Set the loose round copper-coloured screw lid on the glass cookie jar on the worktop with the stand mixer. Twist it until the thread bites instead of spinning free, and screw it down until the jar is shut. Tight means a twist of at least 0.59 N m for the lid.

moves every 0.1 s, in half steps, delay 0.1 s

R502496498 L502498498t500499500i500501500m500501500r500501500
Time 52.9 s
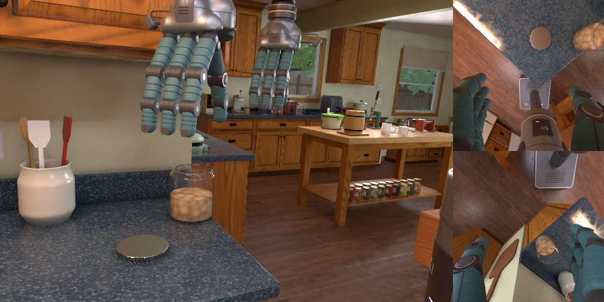C511 R540509527500600500465500406202t500381732i537616735m500616735r463616735e641383495 L488515422501600500534500594201t500620732i537383734m500383734r463383734e566383355

R500502498496506501500t500506500i500494500m500494500r500494500 L500502500500498500500t500494500i500506500m500506500r500506500
R493512497488514502500t500511500i500489500m500489500r500489500 L495508503500496500500t500488500i500512500m500512500r500512500
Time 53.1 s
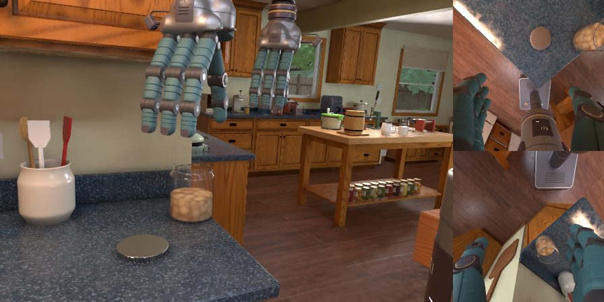C511 R540509527500600499465500406202t500381732i537616735m500616735r463616735e640383495 L488515423501600500534500594201t500619732i537384735m500384735r463384735e566383355

R489524498480520502500t500511500i500489500m500489500r500489500 L491516506500494500500t500489500i500512500m500512500r500512500
R486530501476524503500t500509499i500489499m500489499r500489499 L487520507500492500500t500490500i500511500m500511500r500511500
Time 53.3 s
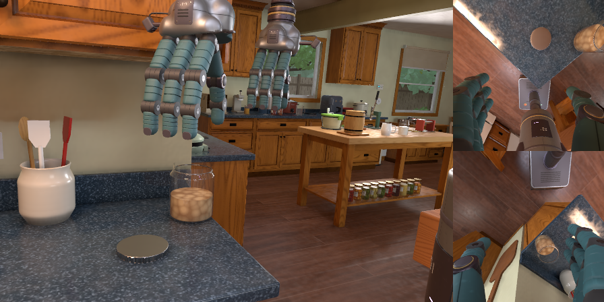C511 R539511527499600494459495409191t500389733i537608735m500608735r463608735e639384496 L487516423501600500533500594190t500611732i537392735m500392735r463392735e565384356

R484534501474528503500t500507499i500496499m500496499r500496499 L486524509500492500500t500493500i500511500m500511500r500511500
R485532499472530504500t500506500i500496500m500496500r500496500 L484524509500490502500t500494500i500511500m500511500r500511500
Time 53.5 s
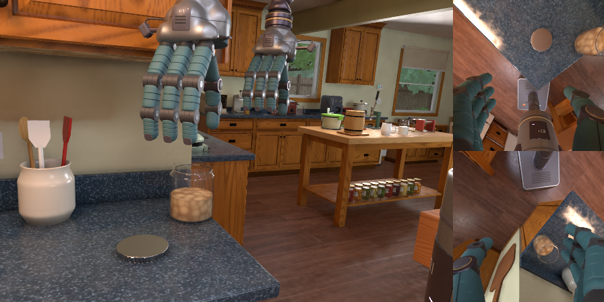C511 R537515527498599486451487414179t500394732i537601735m500601735r463601735e637386499 L486519424501600499530500595178t500606732i537399735m500399735r463399735e564385358

R487532496472530504500t500498501 L484528509500490502500t500494500i500511500m500511500r500511500
R487534498473528506500t500505502i500493501m500493501r500493501 L484528511502490502500t500493500i500511500m500511500r500511500
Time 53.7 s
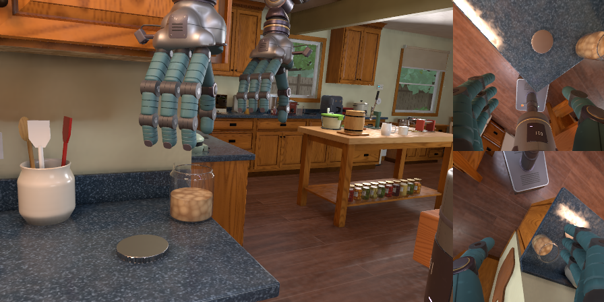C511 R535518527495597476442478422175t500397732i537600734m500600734r463600734e634389503 L484522426501600499526501597167t500602732i537406735m500406735r463406735e562386361

R485534499475528505500t500502500i500499500m500499500r500499500 L482530512502488502500t500492500i500509500m500509500r500509500
R485534499475530505500t500505500i500498500m500498500r500498500 L482532512500488502500t500491499i500504500m500504500r500504500
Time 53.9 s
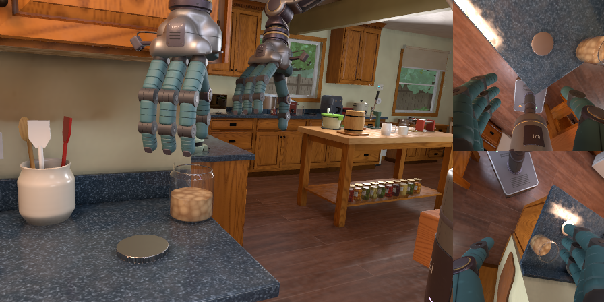C511 R533522527491594467435470431172t500397733i537597735m500597735r463597735e632392506 L482526427501600500522500597157t500598733i537413735m500413735r463413735e560388363

R487534496475530505500t500509501i500496501m500496501r500496501 L482532512500490502500t500491499i500503500m500503500r500503500
R487534498473528506500t500499499i500502500m500502500r500502500 L482530510502490502500i500499500m500499500r500499500
